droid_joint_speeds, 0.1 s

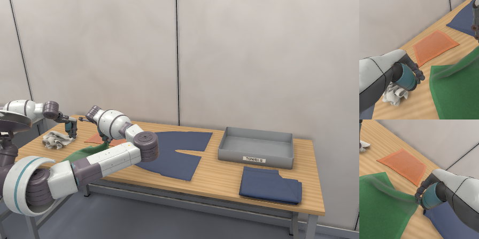R joints 134 45 -88 113 63 -80 68, 776 -110 921, -1 0 -100, 100 2 -1, 0, tips 23 54 151, 31 70 155, 5 63 152. L joints -41 132 87 115 65 -78 71, 769 133 924, 1 -1 -100, -100 -2 -1, 0, tips 20 -63 146, 33 -61 154, 5 -60 152. Torso joints 251. Base. Camera -722 -1092 1799, 87 29 -40, 31 -95 -2

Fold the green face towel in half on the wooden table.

[-0.07, -0.06, -0.01, -0.17, -0.05, 0.08, -0.09, 1.00, -0.011, -0.013, 0.003, -0.004, 0.012, 0.001, 0.000, 0.000, 0.000, 0.00, 0.06, -0.03, -0.14, 0.00, 0.06, -0.06, 0.91, 0.000, 0.000, 0.000, 0.002, -0.016, -0.005, 0.000, 0.000, 0.000, 0.000, 0.000, 0.000, 0.00]
